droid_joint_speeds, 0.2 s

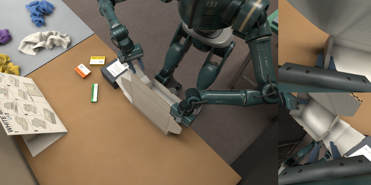R joints 78 42 -74 106 95 -78 15, 442 -85 151, 0 42 -91, 72 -63 -29, 35. L joints 55 46 -68 103 44 -72 51, 536 205 22, 47 -4 -88, -8 -100 0, 9. Torso joints 362. Base. Camera 856 346 1001, -33 -35 -88, -65 76 -7

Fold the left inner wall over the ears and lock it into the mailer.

[-0.13, 0.50, 0.18, 0.24, 0.19, 0.31, 0.78, 0.64, 0.16, -0.35, 0.02, -0.61, 0.06, 0.05, -0.19, 0.94, 0.003, 0.000, 0.000, 0.00]
